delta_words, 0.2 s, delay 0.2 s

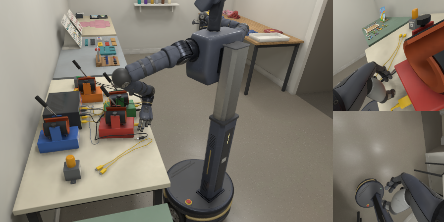R 291 579 1931, -32 74 -59, 68 62 40, 28, tips 15 25 124, 24 68 126, 6 68 125, -10 40 66, -22 39 60. L -127 863 1222, -22 97 -2, -11 0 99, 27, tips 15 -25 125, 23 -68 126, 6 -68 126, -10 -40 66, -22 -39 59. Base. Camera 1711, 2 52 85, 100 -4 0

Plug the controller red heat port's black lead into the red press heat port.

R right 0t500499500i500499500m500500500r500500500l500500500 L right 15 up 12 near 3 tipright 2i500500500m500500500r500500500l501500501 B500500500
